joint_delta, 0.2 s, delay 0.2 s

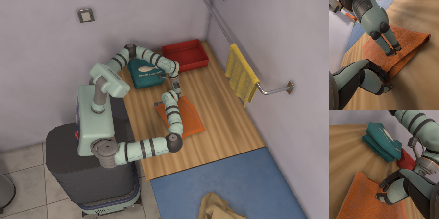R joints 107 30 -79 94 101 -56 24, 484 138 839, 0 0 -100, 18 98 0, 13, tips 13 27 104, 18 52 105, 3 52 105. L joints 79 70 -57 100 121 -78 -7, 553 201 816, -5 16 -99, -28 94 17, 12, tips 13 -27 104, 17 -51 105, 3 -52 105. Torso joints 119. Base. Camera 249 -884 2265, 12 56 -82, 98 -22 0

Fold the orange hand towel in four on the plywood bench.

R486498495500484509497499t500500500i500499500m500499500 L498497497498496500499508t500500500i501489502m500496502 B500500500
